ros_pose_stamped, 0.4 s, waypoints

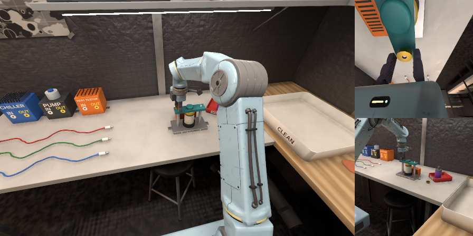R 613 27 985, 0 1 -100, -99 -15 0, 38. Base. Head -12 40. Camera 23 166 1425, 75 -16 -64, -21 -98 0
pose: {position: {x: 0.6125, y: 0.0268, z: 0.9854}, orientation: {x: -0.758, y: 0.652, z: 0.002, w: 0.002}}
gripper: {position: 0.0379}
base: {forward: 0.0000, left: 0.0000, turn_left: 0.000}
head: {pan: -0.215, tilt: 0.692}

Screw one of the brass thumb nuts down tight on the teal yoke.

pose: {position: {x: 0.6209, y: 0.0139, z: 0.9847}, orientation: {x: -0.955, y: 0.297, z: 0.000, w: 0.003}}
head: {pan: -0.216, tilt: 0.692}
